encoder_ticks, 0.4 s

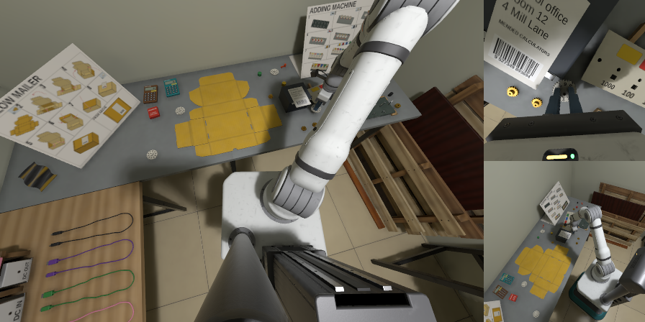R joints 27 39 107 0 35 -82, 521 -236 42, -1 1 -100, 82 -58 -1, 15. Torso joints 490. Base. Camera -20 149 696, 36 -1 -93, -1 -100 0
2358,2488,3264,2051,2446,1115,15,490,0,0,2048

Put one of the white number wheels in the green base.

2422,2454,3203,2050,2540,1150,0,490,0,0,2048
